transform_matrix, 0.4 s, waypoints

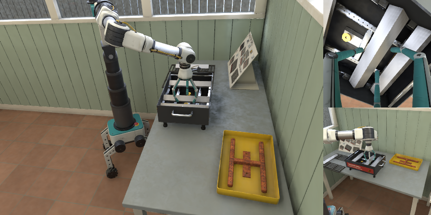R 354 -581 127, 0 0 -100, -48 -88 0, 92, tips 0 -53 199, 45 26 200, -45 26 199. Base. Camera -66 -1710 908, 19 80 -57, 95 -29 -9
matrix: 0.877 -0.481 0.003 0.354 -0.481 -0.877 0.004 -0.581 0.001 -0.005 -1.000 0.127; gripper: 0.092; thumb: 0.000 -0.053 0.199; index: 0.045 0.026 0.200; middle: -0.045 0.026 0.199
base: 0.000 0.000 0.000

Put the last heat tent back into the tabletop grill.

matrix: 0.877 -0.481 0.002 0.358 -0.481 -0.877 0.004 -0.571 0.000 -0.004 -1.000 0.201; thumb: 0.000 -0.052 0.199
